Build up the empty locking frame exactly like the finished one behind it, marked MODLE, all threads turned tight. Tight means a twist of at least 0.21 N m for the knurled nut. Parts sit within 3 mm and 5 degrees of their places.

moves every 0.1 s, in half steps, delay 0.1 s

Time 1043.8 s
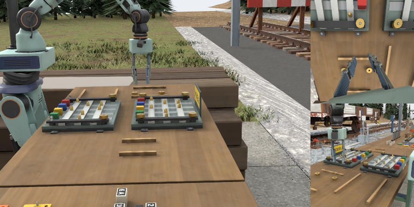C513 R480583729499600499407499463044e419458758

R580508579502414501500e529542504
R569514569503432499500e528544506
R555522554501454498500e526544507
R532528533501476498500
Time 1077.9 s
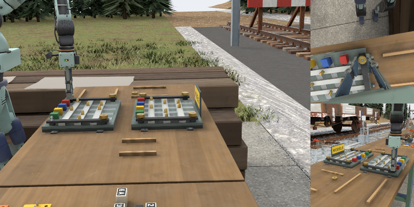C513 R401592696499600500492500600028e377455746

R508490498499500497500
hold
R500500500500500500500
hold
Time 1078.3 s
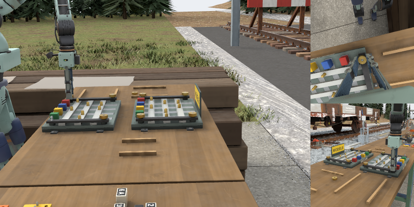C513 R401592696499600500496500600028e377455747

hold
hold
R500500500500500500500
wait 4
R500500500500498500510
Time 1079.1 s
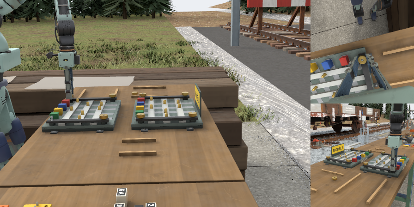C513 R401592696499600500496500600028e377455747

R500500500500500500509
R500500500500500500500
hold
R500500500500474500500e490484476
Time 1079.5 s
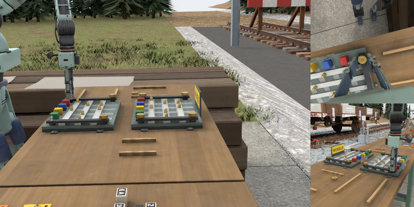C513 R401592696499600500496500600037e377455747

R503496499500428500500
R504492497500394500500
R503496499500380500500
R500500500502382501500
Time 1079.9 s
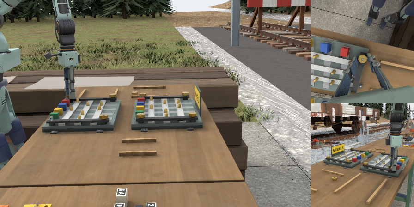C513 R402591695500600500442500582037e374451740

R498500499501382503500
R498500499501380503500
R500500500502382501500
R500502500502384501500
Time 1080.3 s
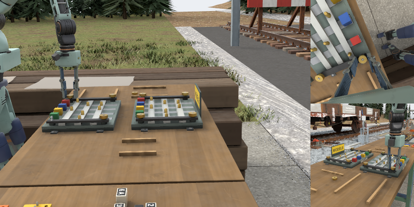C513 R402591695500600500400500506037e371447731

R500502500502380501500
R499500502502380501500
R499500502502382501500
R497500501501380503500
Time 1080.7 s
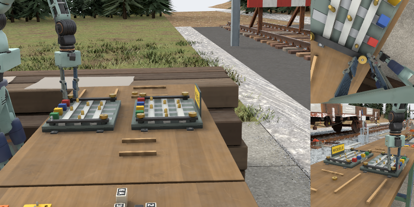C513 R402591695500600500433500425037e367445721

R498502499500382500500
R500502500502382501500
R500500500502382501500
R500500500502380501500
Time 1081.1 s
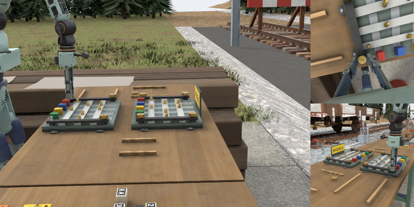C513 R402591695500600500516500401037e364445713

R497502501502382501500
R497502501502380501500
R499500502502380501500
R500502500502380501500
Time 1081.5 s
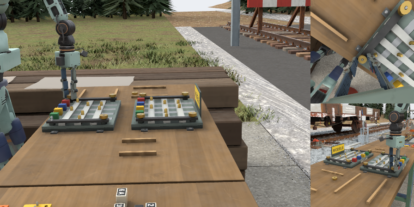C513 R402591695500600500587500451037e360445705

R500502500502382501500
R499502502502378501500
R499502502502380501500
R499502502502404501482
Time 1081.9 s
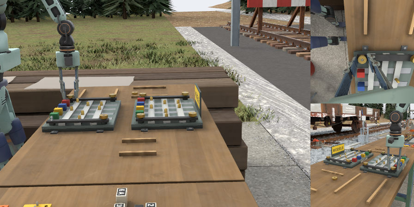C513 R402591695500600500592500538037e357446696

R499502502500452500500
hold
hold
hold
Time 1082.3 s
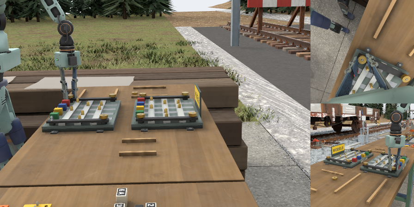C513 R402591695501600499575500566028e355448692

hold
R499502502502524501500
R499502502500570500500
R499502502500606500500
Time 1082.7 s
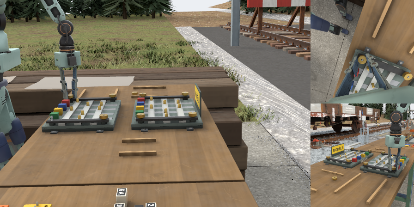C513 R402591695500600500583500556028e355447692

R500500500498618499500
R500500500497618501500
R498500499497622501500
R498500499500606500500
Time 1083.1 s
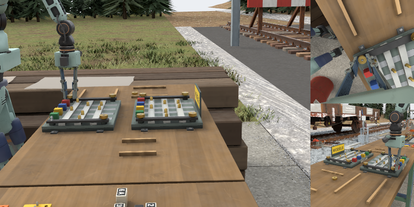C513 R402591695500600500597500474028e358446700

R498500499500574500500
R498500499497550501500
R498500499497540501500
R498500499500540500500
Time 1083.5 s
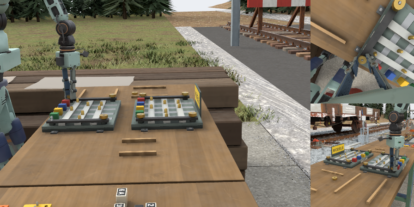C513 R402591695500600500571500429028e361445705

R498500499500540500500
R498500499500538500500
R498500499500538500500
R498500499500538500500
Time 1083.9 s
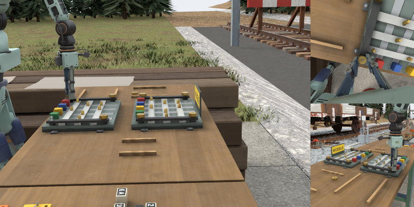C513 R402591695500600500547500412028e362445708

R498498499497540501500
R498498499497538501500
R498498499500538500500
R498498499500554500500
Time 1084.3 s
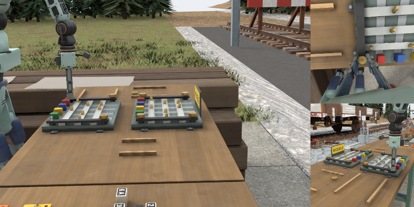C513 R402591695500600500520500402028e363445711

R498498499498584499500
R498498499498608499500
R500498500498616499500
R500498500498618499500
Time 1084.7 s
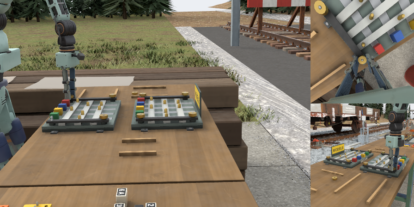C513 R402591695500600501456501410028e365445715

R500498500498620499500
R500496500498602499500
R502496501497564501500
R502496501499536502500
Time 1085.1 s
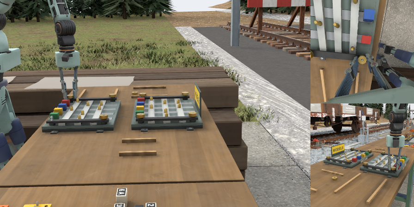C513 R402592695500600501405500468028e368446723

R502496501500528500500
R503496499498526499500
R503496499498526499500
R503496499498530499500
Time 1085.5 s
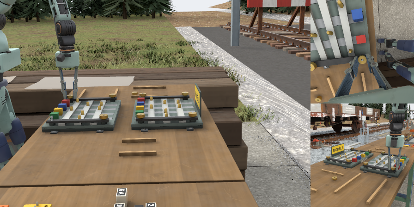C513 R402592695500600500401500489028e369446726

R503496499498542499500
R503496499498542499500
R503496499498532499500
R503496499500522500500
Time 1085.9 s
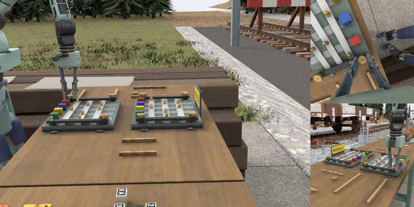C513 R402592695500600500401500517028e370447729

R500500500500496500500
hold
hold
hold
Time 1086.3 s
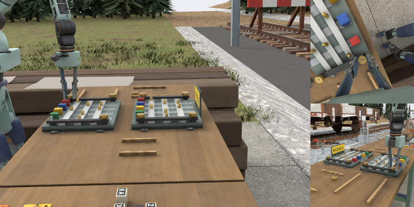C513 R402592695500600500402500518028e371447729

hold
R500500500500524500500
R500500500498544499500
R500500500498534499500
hold
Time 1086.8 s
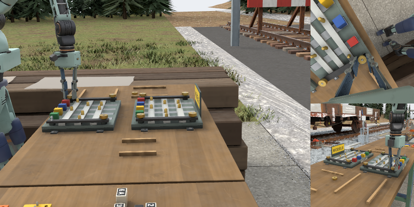C513 R402592695500600500405500533028e371448731

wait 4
R498500499
hold
hold
R498500499500502500510
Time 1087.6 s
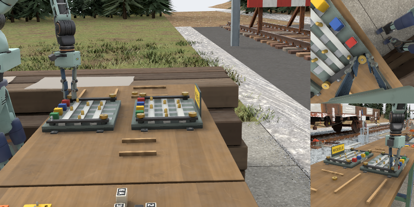C513 R402592695500600500407500537028e371448732

R498500499500502500509
hold
hold
R500490500
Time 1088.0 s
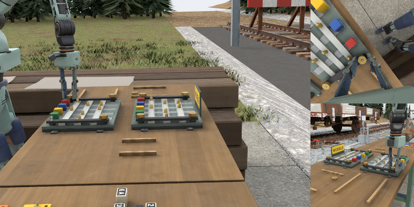C513 R401592695500600500408500538037e371448731

R500474500
R508464507500498500507
R520464518500492500500
R539474533500478500500
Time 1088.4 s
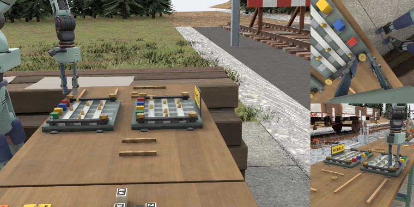C513 R402586696500600500407500537041e369445733

R564484550502458501500
R582494567502438501500
R589500571500424500500
R592502574500414500500
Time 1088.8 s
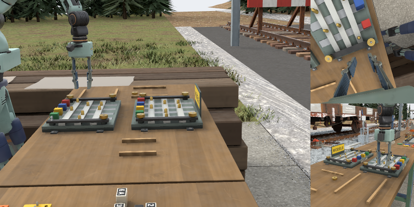C513 R417583708500600500400500501044e369446738

R590502573500408500500
R592502574500404500500
R592500574500402500500
R592500574502404501500
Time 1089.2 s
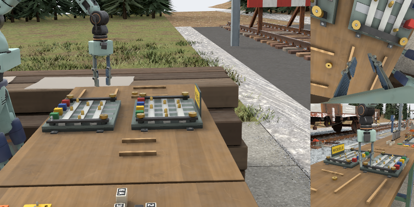C513 R436583724500600500423499436044e375452742

R589502571502408501500
R591504572503414499500
R588506573501422498500
R579512565501438498500
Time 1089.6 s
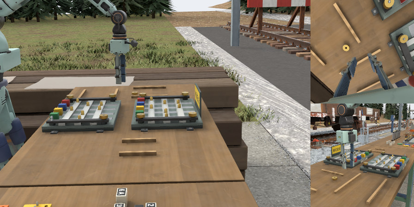C513 R456583739499600500478500402044e383462742

R564520555501456498500
R543526534501474498500
R524526520501488498500
R510518507
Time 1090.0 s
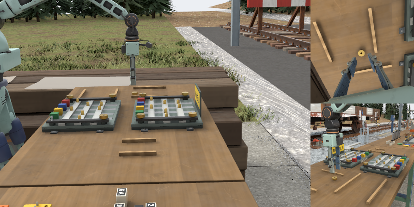C513 R468588749499600500507500400044e390476744

hold
hold
hold
hold
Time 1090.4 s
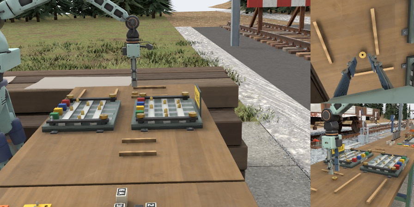C513 R468589750500600500508500400044e391478745

R501516498
R502532496
R501542498
R503540499
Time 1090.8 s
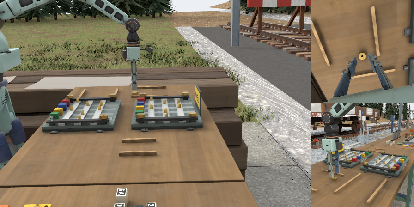C513 R468594749500600500508500400044e392480745

R500534500
R501522498
R500510500
R500502500
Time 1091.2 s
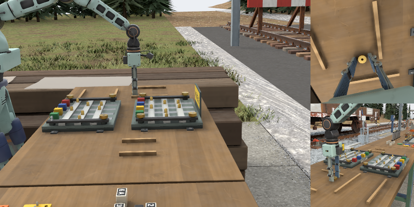C513 R469600749500600500508500400044e394485745

hold
R500498500500502500475
hold
hold
hold
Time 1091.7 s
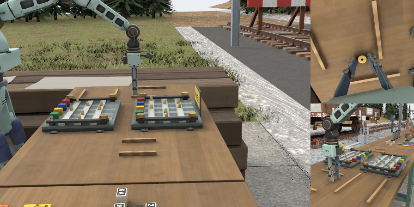C513 R469600749500600500507500400037e394485745

hold
hold
hold
hold
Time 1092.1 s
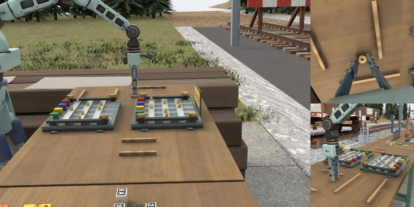C513 R469600749500600500507500400028e394485745

R500480500
R499456497
R495434488500498500500
R486428472500494500500
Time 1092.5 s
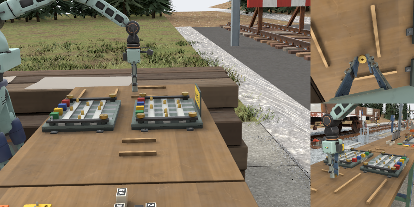C513 R468594749500600500507500400028e393482745

R469444436500486500500
R453468402499478502500
R445486384501470503500
R445496384501464503500
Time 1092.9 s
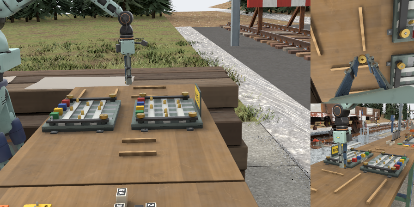C513 R461584733501600500520500402028e387468737

R445500384501462503500
R443500383499460502500
R442500380499454502500
R441500382501452503500
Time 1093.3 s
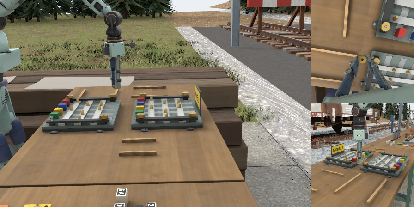C513 R449584708500600500548500412028e381461721

R443500383501452503500
R443500383502450501500e467490430
R443500383500450500500
R444500386499450502500
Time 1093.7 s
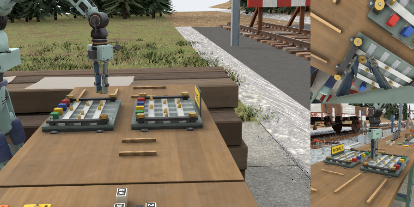C513 R437584682500600501576501435028e374458705

R443500383499448502500
R443500383502450501500
R443500383500452500500
R443500383500452500500
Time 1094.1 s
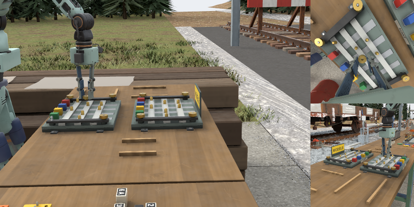C513 R424583657500600500595500468028e366458690

R445500386500456500500
R443500383500458500500
R442502385500462500500
R446500389500468500500
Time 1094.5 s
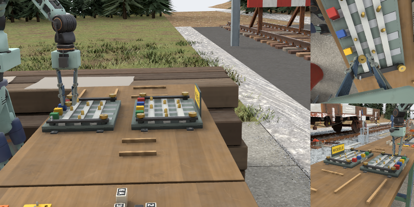C513 R412583632500600500600500500028e356463675

R454500405499474502500
R464502424499480502500
R474504447498488499500
R487504470498494499500
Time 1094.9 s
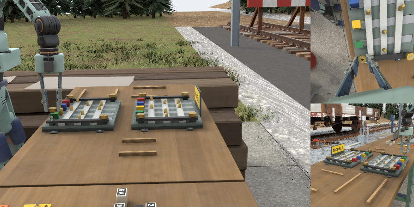C513 R403584612499600500598501517028e349470665

R495504488
R499502497
hold
hold
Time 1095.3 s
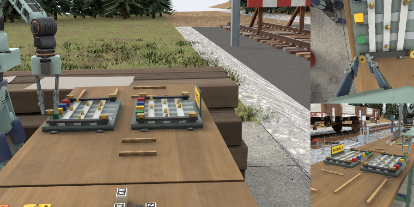C513 R402584609500600499598500519028e348472663

hold
R505498498
R508496498
R511496497502500501500
R508498498
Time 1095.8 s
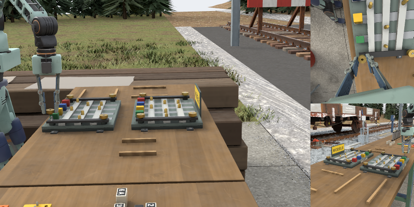C513 R403584609499600500598501519028e348472663

R504504500
R501506503
R500508500
R500506500
